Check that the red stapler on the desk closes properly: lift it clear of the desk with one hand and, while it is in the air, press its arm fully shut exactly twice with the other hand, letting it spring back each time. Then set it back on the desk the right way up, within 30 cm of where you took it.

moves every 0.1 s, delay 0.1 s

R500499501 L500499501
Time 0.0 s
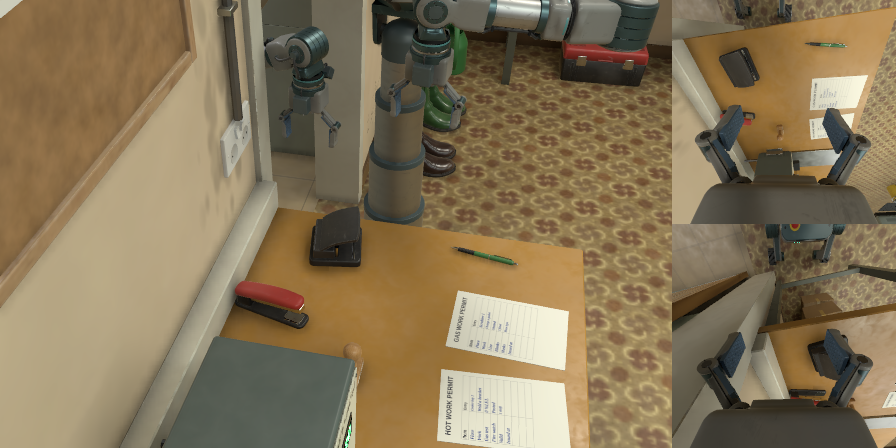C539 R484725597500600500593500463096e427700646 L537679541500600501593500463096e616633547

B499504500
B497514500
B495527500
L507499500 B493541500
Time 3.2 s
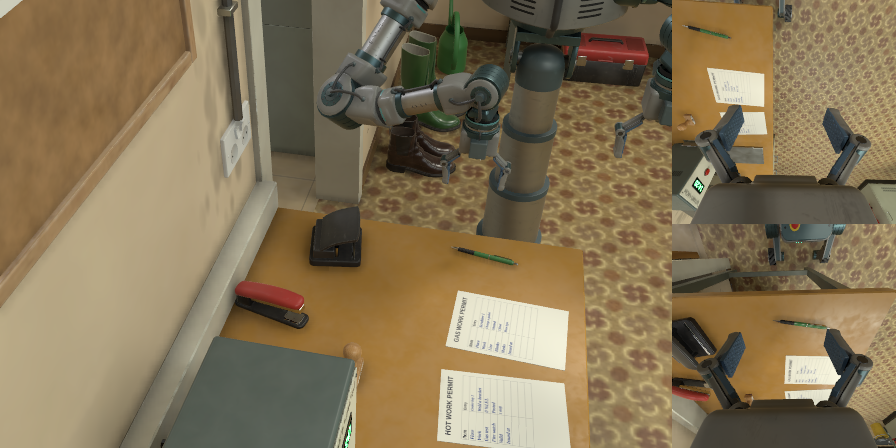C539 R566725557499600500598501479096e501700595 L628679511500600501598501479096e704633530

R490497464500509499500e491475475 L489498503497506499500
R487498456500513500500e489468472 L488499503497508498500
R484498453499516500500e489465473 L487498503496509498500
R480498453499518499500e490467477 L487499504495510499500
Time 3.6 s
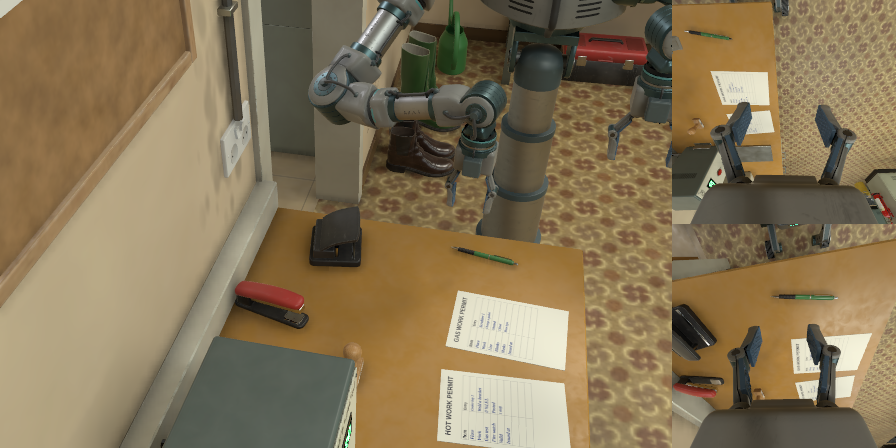C539 R561725540499600501593501464058e498690585 L623679512502600496595497470080e701632528

R475498456499520499500e493477485 L488498505494512499500
R472499459499522499500 L487498505494513498500
R468500462499523500500 L486498504493514498500
R464501465499525500500 L486498504493515498500
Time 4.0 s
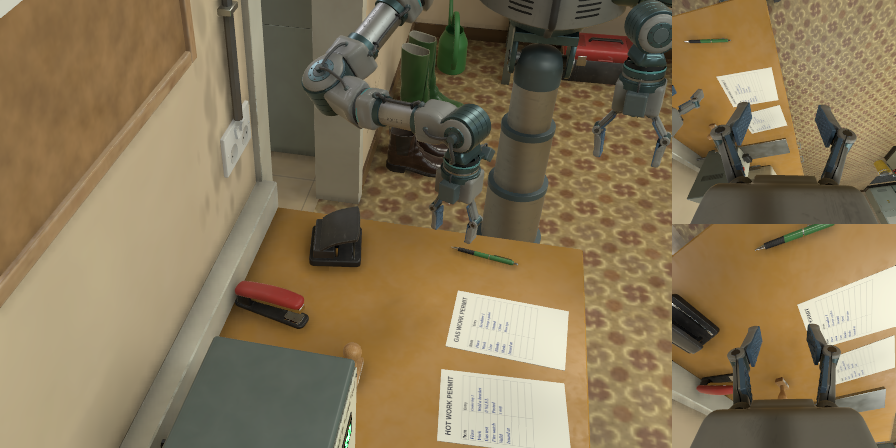C539 R551725521500600501578500438058e495681578 L617679513503599488588492454080e696631526

R460502468499527500500 L486498504493516498500
R457503473499528500500 L485499505492517498500
R454504478500529500500 L485499505492517498500
R453505481500529501500 L485498505492517497500
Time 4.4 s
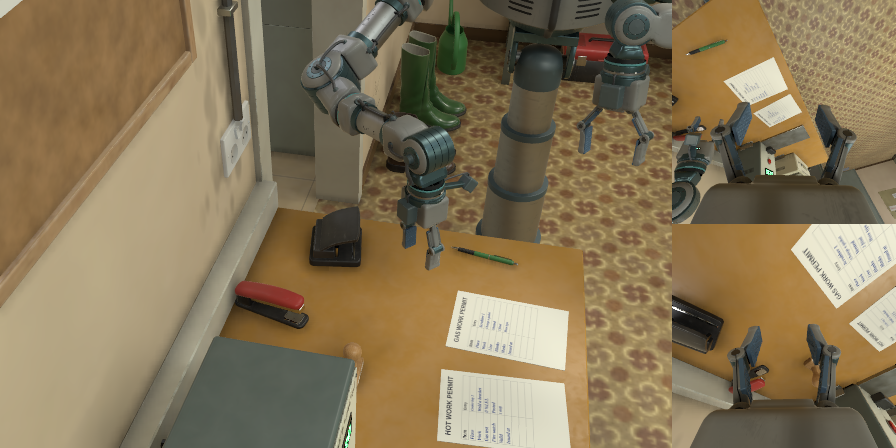C539 R534727507500600501548500412058e495679577 L611679514501597476574483435080e691630524

R452505485499529501500 L485498504492517497500
R451506488499529501500 L485498504492518498500
R450508492499528501500e495495501 L485498505492518498500
R450508495500527501500 L485498505492517498500
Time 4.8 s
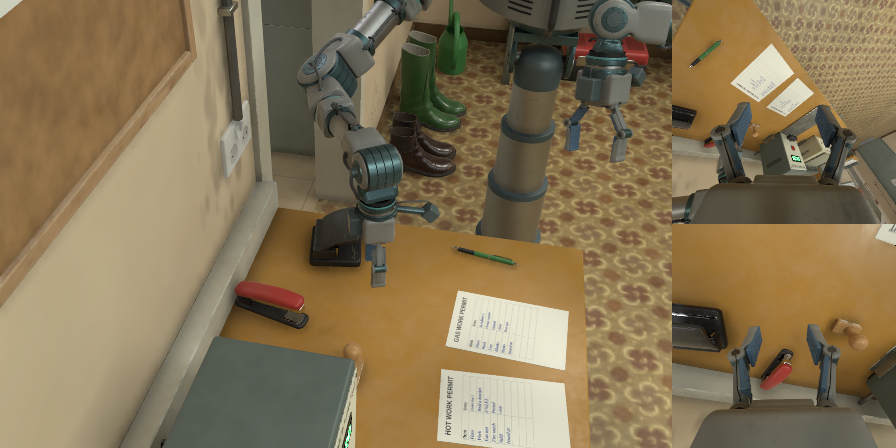C539 R513730499500600500507500400058e494678578 L604679515497594465554472421080e685629523

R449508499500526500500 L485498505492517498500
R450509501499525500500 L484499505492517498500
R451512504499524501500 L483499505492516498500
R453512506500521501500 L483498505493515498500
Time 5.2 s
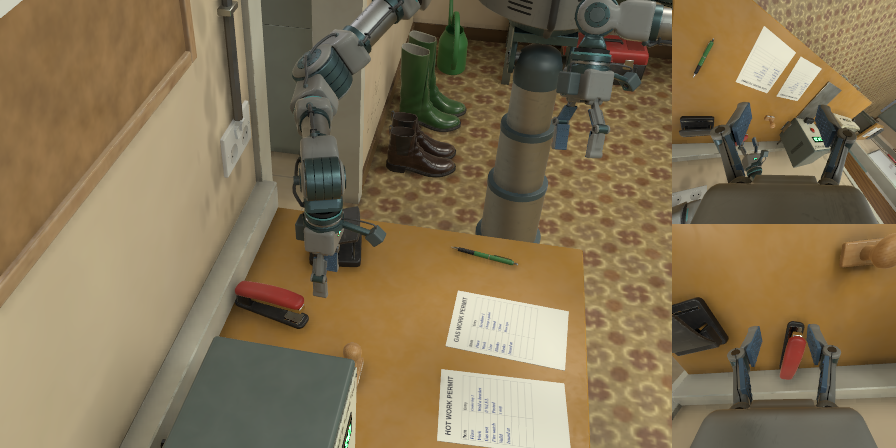C539 R494733498501600500474501404058e491676579 L598679517491590456534462414080e680628522

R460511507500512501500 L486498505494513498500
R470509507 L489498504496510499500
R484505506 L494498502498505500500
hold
